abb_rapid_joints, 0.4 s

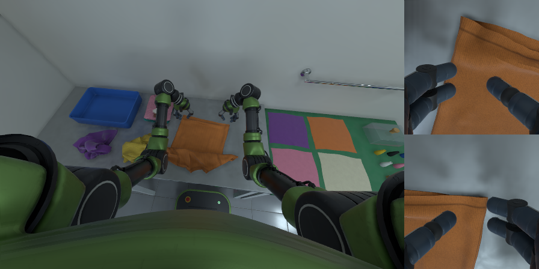R joints -5 23 87 41 -103 107, 597 -108 69, -1 0 -100, 0 -100 0, 30, tips 0 -24 145, 12 23 146, -12 23 147. L joints 1 21 90 42 -106 105, 589 163 69, 0 1 -100, 4 -100 -1, 30, tips 0 24 145, 12 -23 147, -12 -23 147. Torso joints 598. Base. Head 5 62. Camera 99 6 784, 46 4 -88, 9 -100 0
T_ROB_R: MoveAbsJ [-4.7,23.3,87.2,40.9,-102.9,106.9], vmax, fine, tool0;
T_ROB_R: g_MoveTo 30.0;
T_ROB_R: Set_thumb [0.0,-24.0,145.4];
T_ROB_R: Set_index [11.5,23.2,146.2];
T_ROB_R: Set_middle [-11.5,22.8,146.7];
T_ROB_L: MoveAbsJ [1.3,21.3,90.3,41.5,-105.6,105.1], vmax, fine, tool0;
T_ROB_L: g_MoveTo 29.5;
T_ROB_L: Set_thumb [0.0,23.7,145.1];
T_ROB_L: Set_index [11.5,-23.0,146.6];
T_ROB_L: Set_middle [-11.5,-22.8,146.5];
Set_torso [597.6];
Set_base [0.0,0.0,0.0];
Set_head [5.1,62.0];

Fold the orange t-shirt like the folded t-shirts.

T_ROB_R: MoveAbsJ [-5.3,25.4,83.5,41.0,-102.7,104.0], vmax, fine, tool0;
T_ROB_R: g_MoveTo 30.1;
T_ROB_R: Set_thumb [0.0,-24.4,145.9];
T_ROB_R: Set_index [11.5,23.7,146.2];
T_ROB_R: Set_middle [-11.5,23.4,146.2];
T_ROB_L: MoveAbsJ [0.9,23.4,86.6,41.6,-105.9,102.4], vmax, fine, tool0;
T_ROB_L: Set_thumb [0.0,23.8,145.0];
T_ROB_L: Set_index [11.5,-22.6,146.5];
T_ROB_L: Set_middle [-11.5,-22.8,146.8];
Set_base [-0.1,-0.2,0.0];
